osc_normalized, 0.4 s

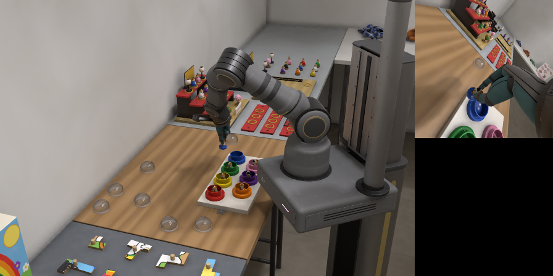R 181 -392 96, 0 0 -100, -62 -79 0, 4, tips 13 27 104, 13 50 105, 5 37 59. Base. Camera 686 1103 936, -25 -85 -46, -95 30 -3

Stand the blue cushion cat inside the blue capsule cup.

[-0.164, 0.119, -0.057, 0.000, 0.002, -0.162, 1.00, 0.000, 0.000, 0.000, 0.000, 0.000, 0.000, 0.000, 0.000, 0.000, 0.000, 0.000, 0.000]
